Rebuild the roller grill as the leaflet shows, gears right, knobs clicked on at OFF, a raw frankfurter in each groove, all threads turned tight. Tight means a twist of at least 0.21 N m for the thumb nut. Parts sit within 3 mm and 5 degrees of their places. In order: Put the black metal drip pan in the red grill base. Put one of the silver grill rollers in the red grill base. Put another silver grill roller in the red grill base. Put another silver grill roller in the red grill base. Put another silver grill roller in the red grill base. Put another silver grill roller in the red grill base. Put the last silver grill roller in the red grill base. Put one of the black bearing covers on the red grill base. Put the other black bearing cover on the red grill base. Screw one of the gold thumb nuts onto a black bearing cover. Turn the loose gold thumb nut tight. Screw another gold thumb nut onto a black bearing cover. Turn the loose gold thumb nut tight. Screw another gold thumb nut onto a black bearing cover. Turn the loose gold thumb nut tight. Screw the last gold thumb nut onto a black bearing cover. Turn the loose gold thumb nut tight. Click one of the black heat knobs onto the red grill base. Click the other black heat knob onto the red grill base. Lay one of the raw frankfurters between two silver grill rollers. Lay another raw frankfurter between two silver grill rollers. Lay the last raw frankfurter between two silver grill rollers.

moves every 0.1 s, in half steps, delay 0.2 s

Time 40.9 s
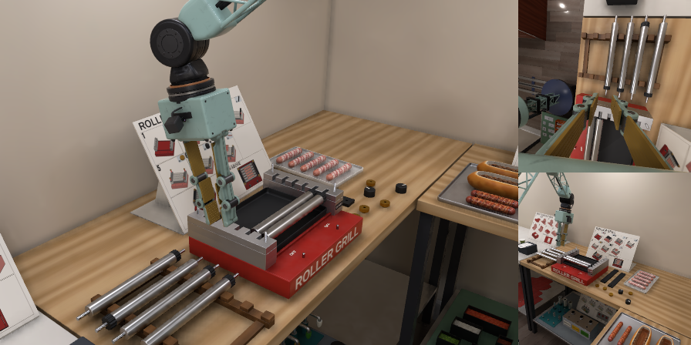C525 R483626471518598488421522558034e562478461

R464528402511500522500
R472540424510500518500
R480554446506500513500
R488562473
R495560491
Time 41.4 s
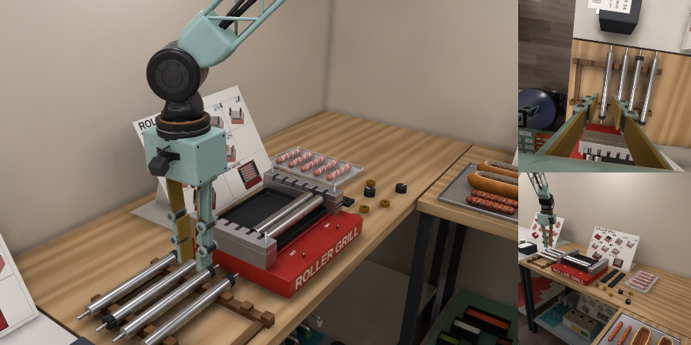C525 R474632447503600499419504559034e562474441

R500546500500500503500
R501530502
R500512500
hold
hold
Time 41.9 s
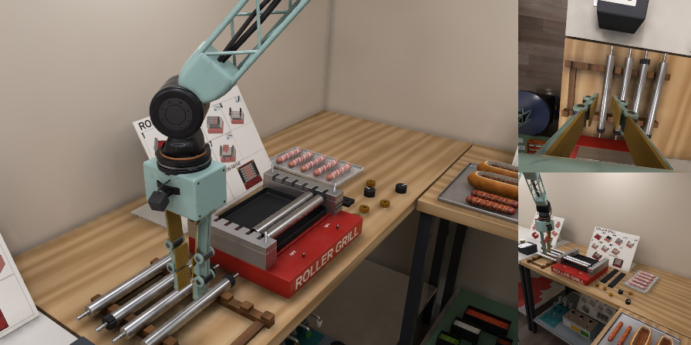C525 R472645443501600501419500559034e557480438

R501500502
hold
hold
hold
hold
hold
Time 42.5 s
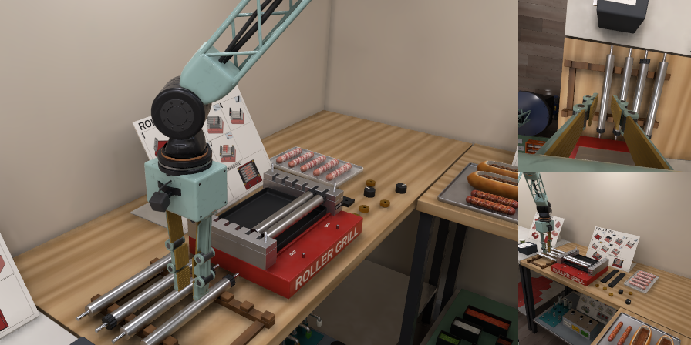C525 R472646444500600500419500559034e558480438

R499508498
R497518500
R496534501
R497542503500498500500
R497544500
R499538498
R500528500
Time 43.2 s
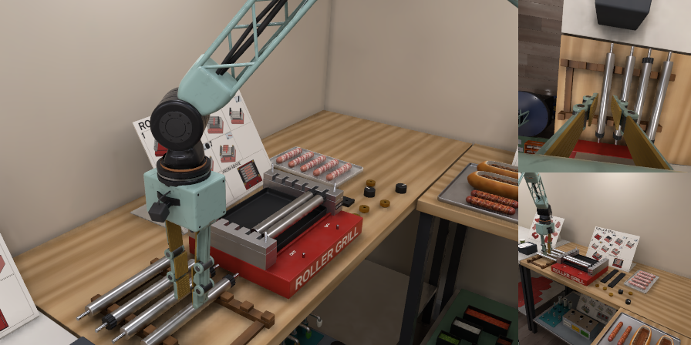C525 R472651444500600500419500559034e555484438

R500518500
hold
R500502500
hold
R500500500500500500466
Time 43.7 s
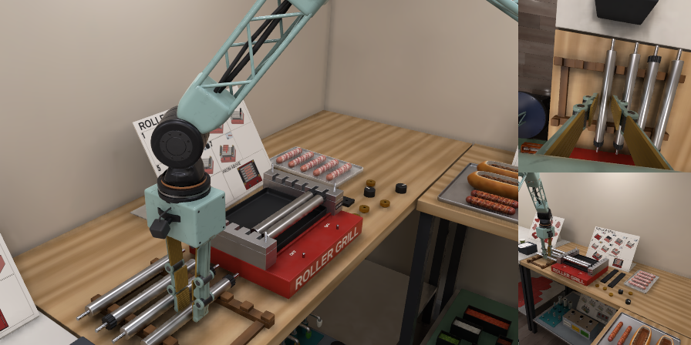C525 R472658444500600500419500558034e552488438

hold
hold
hold
hold
hold
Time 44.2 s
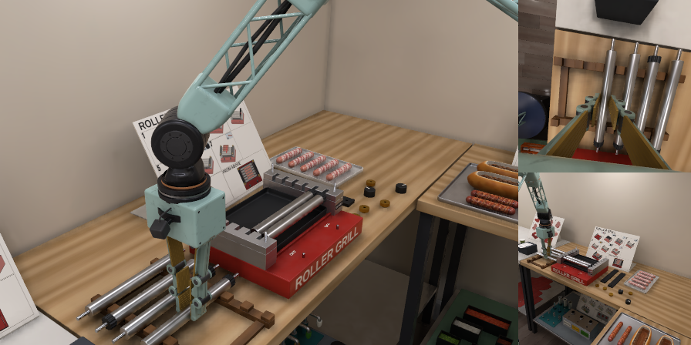C525 R472658444500600500419500558024e552488438

R500488500
R500474500
R500448500
R500424500
R501404502
R501394502
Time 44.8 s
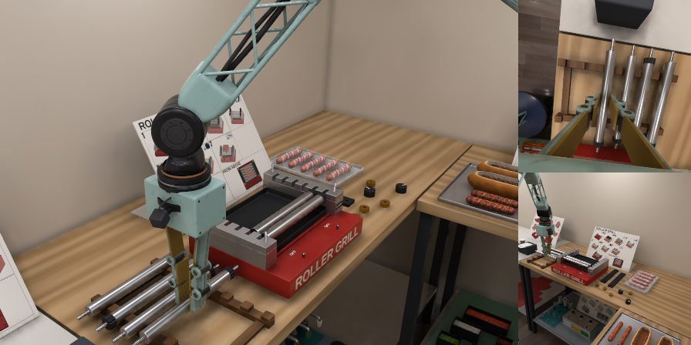C525 R471651444500600500419499558024e554484438

R504396507497500497500
R510404518496500495500
R521426543494500490500
R532448565490500485500
R545474590485502479500
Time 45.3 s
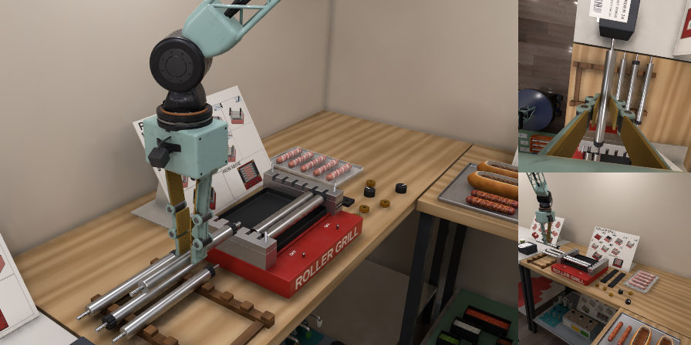C525 R473626446500600499419501558024e565470439

R557488607482502476500
R560498617482500473500
R561500618484500475500
R561500618484500475500
R564500619485500473500
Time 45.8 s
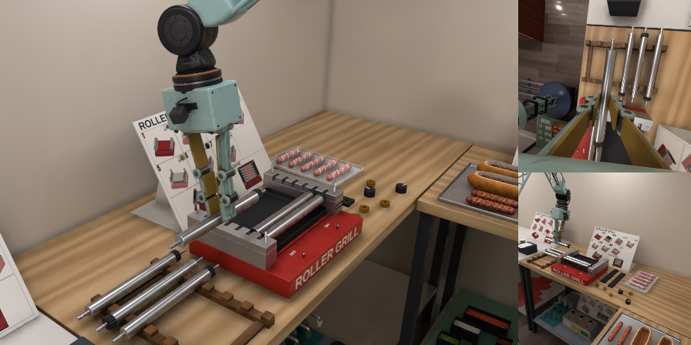C525 R486620471518597486421523557024e567471457

R563498620484500472500
R563500617484500472500
R559506613484500475500
R554514604485500476500
R543532581489500481500
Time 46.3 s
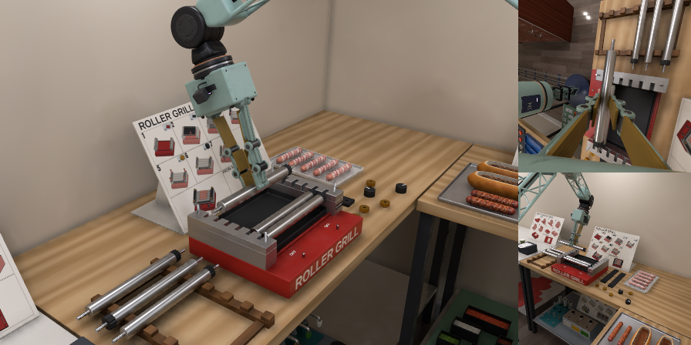C525 R502619501537589472428546552024e565483482

R532548559493498485500
R519562531498498491500
R508564512
R501550502
R500532500
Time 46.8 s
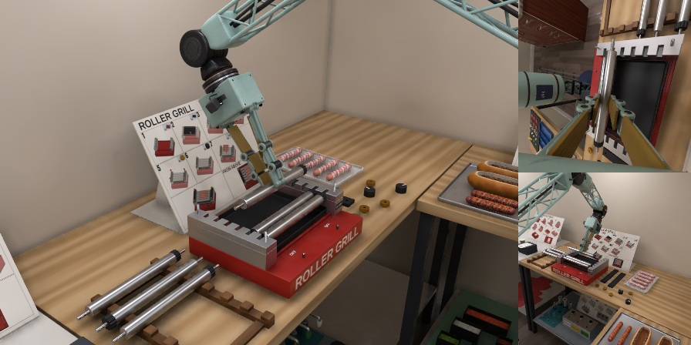C525 R511629517547581464435559548024e562501499

R500512500
R500504500
R500500500500500500500
hold
hold
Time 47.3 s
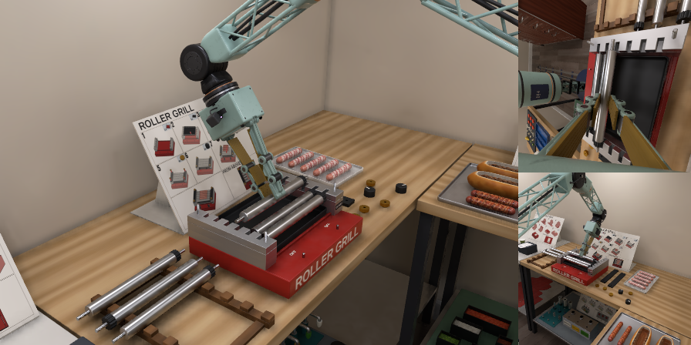C525 R511635517547581465435558548024e560505499

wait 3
R500502500
R498508501
R498516501
R500522500
R500524500
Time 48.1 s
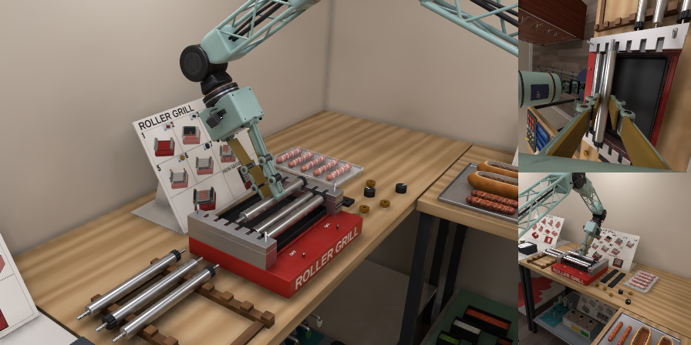C525 R511636517547581465435559548024e560506499

R500524500
R500518500
R500512500
hold
hold
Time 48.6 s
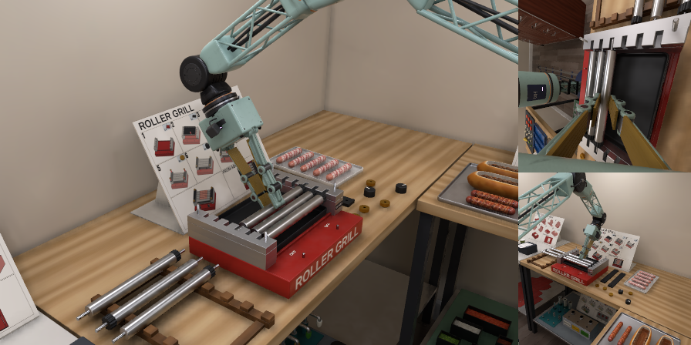C525 R511642517547581465435559548024e558510500

hold
R500500500500500500510
R500500500500500500507
hold
hold
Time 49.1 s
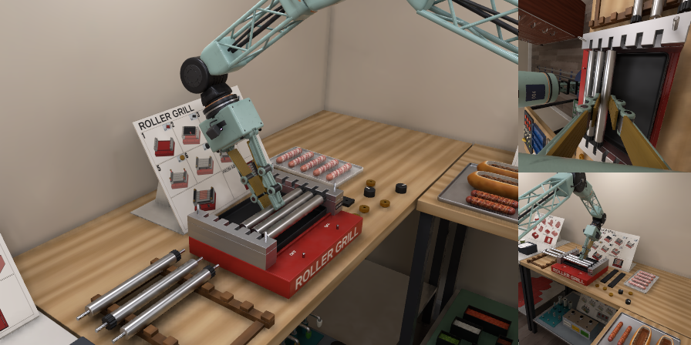C525 R511642517547581465435559548025e558510500

hold
hold
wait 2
R495492504
R488480508
R479462515
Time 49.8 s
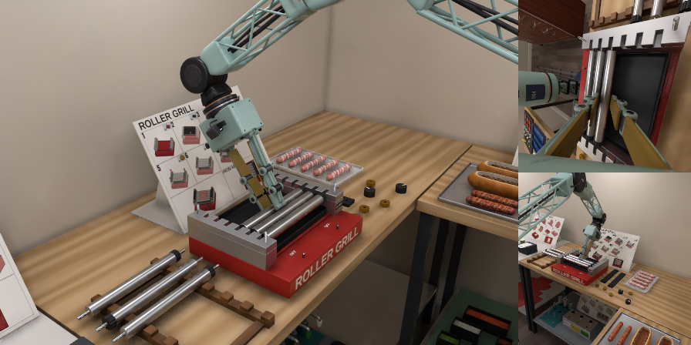C525 R511642517547581465435559548031e558510500

R468446522
R459432529
R454426529500500500500
R449434512503500503500
R450450485505500506500
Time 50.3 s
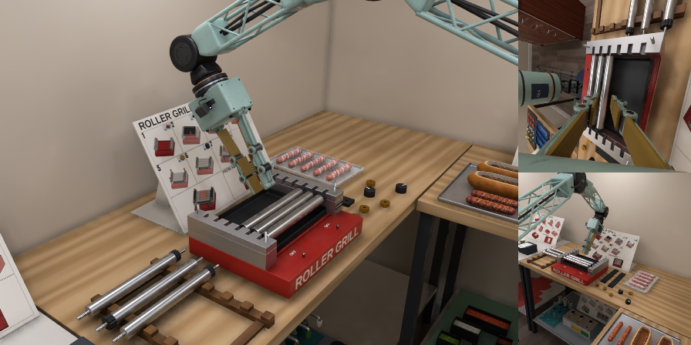C525 R503629523547581465435558548031e558511501

R449472449509498511500
R448492423512498514500
R449506399514500520500
R448514389515500524500
R450514385516500525500
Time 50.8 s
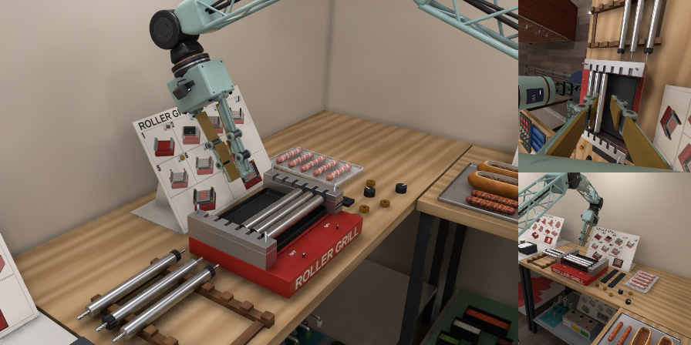C525 R490621513540587471430549552031e556506493

R445514386516500525503
R447514385516500525500
R448514387516500525500
R448514387516500525500
R447516388515500527500
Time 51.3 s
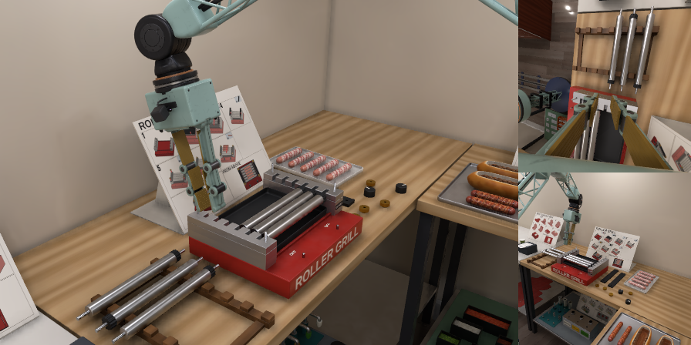C525 R476625483523596485422527557034e557489470

R452520394514500525500
R458526404513500521500
R468542428510500518500
R476556450506500513500
R488562476502500509500
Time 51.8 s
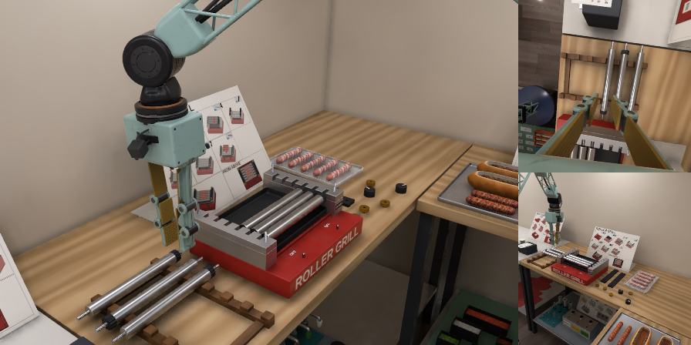C525 R464631456505600498419505559034e557481448

R495558491
R500546500
R501530502
R500514500
hold
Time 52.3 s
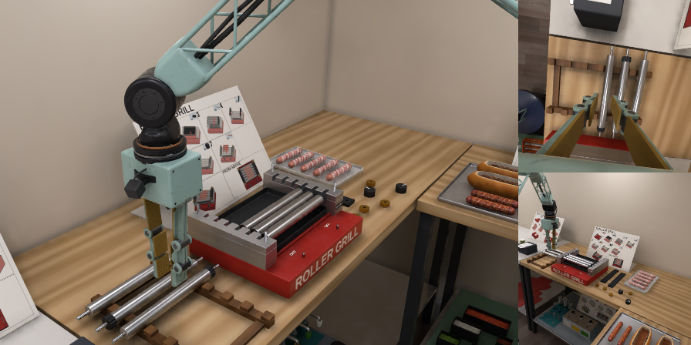C525 R461645451501600500419500559034e553487443

hold
hold
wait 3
R498508501
R497518503
R497532503
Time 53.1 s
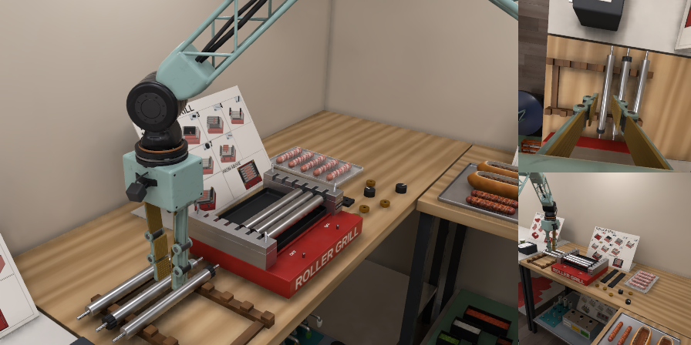C525 R461646451500600500419500559034e553487443

R497540503
R498544501
R500540500
R500528500
R500518500
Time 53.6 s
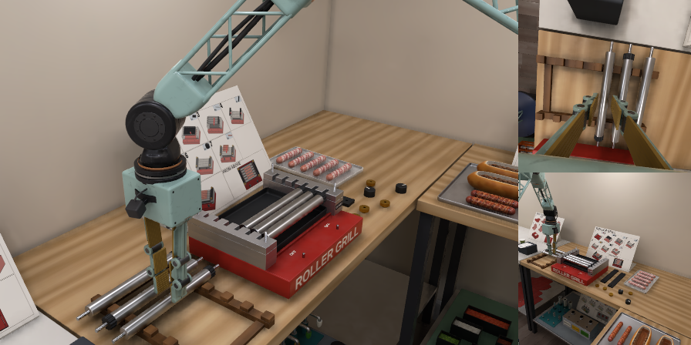C525 R461655452501600500419501559034e550493443

R500508500
hold
hold
R500500500500500500466
hold
R500500500
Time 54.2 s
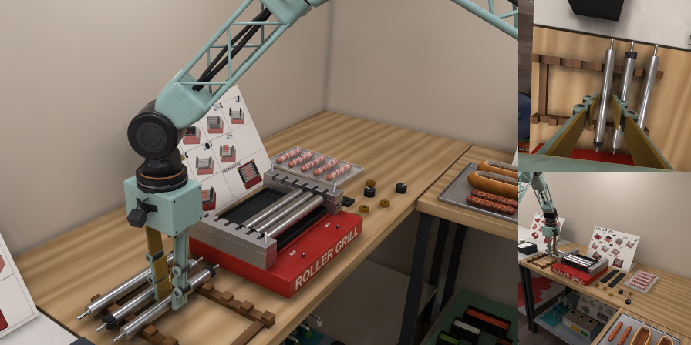C525 R461658452500600500419500559034e548495444

hold
hold
hold
hold
hold
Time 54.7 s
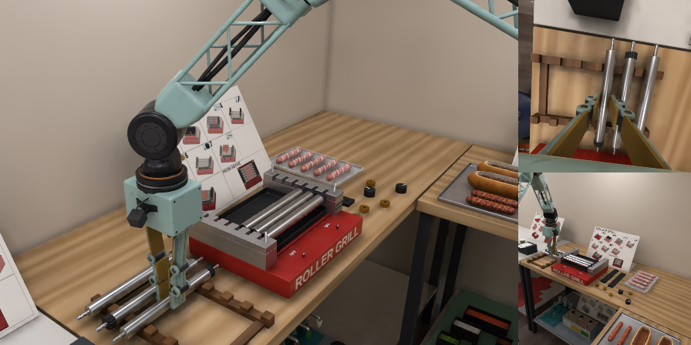C525 R461658452500600500419500559024e548495444

R500488500
R500472500
R500446500
R500426500
R500406500
R501394502
R504394507
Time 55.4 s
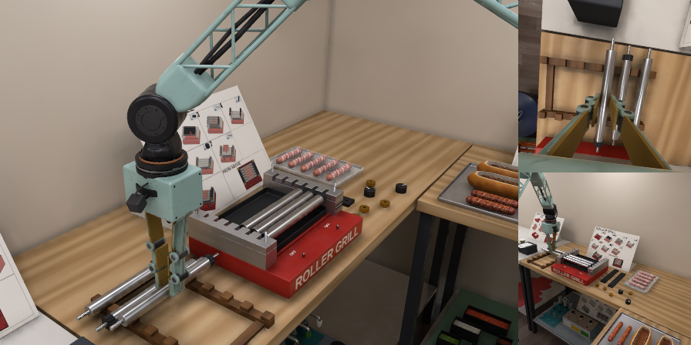C525 R461649452499600500419500559024e552489443

R510404518498500494500
R524426537494500490500
R538448560489500483500
R553472587485500479500
R563488604482500476500
